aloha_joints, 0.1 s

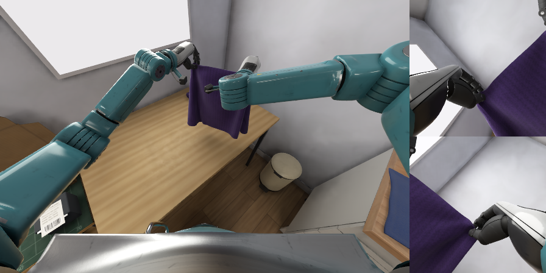R joints 101 23 -105 108 20 -109 109, 579 -159 428, 58 -33 -74, 64 -37 67, 0, tips 21 42 123, 22 59 126, 5 54 125. L joints 63 16 -43 78 33 -37 16, 693 38 427, 58 -33 -75, -65 37 -66, 0, tips 17 -42 123, 21 -57 126, 6 -57 126. Torso joints 399. Base. Head 0 52. Camera 115 0 688, 62 0 -79, 0 -100 0
[1.097, 0.286, -0.758, 1.369, 0.570, -0.650, 0.277, 0.00, 0.017, -0.042, 0.123, 0.021, -0.057, 0.126, 0.006, -0.057, 0.126, 1.766, 0.404, -1.840, 1.877, 0.348, -1.903, 1.906, 0.00, 0.021, 0.042, 0.123, 0.022, 0.059, 0.126, 0.005, 0.054, 0.125, 0.399, 0.000, 0.000, 0.000, 0.000, 0.908]

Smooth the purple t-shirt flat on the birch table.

[1.173, 0.291, -0.842, 1.220, 0.829, -0.525, 0.084, 0.00, 0.021, -0.076, 0.103, 0.019, -0.030, 0.112, 0.005, -0.041, 0.117, 1.741, 0.342, -1.825, 1.803, 0.368, -1.970, 1.921, 0.00, 0.021, 0.076, 0.103, 0.019, 0.030, 0.112, 0.005, 0.042, 0.119, 0.399, 0.000, 0.000, 0.000, 0.000, 0.908]
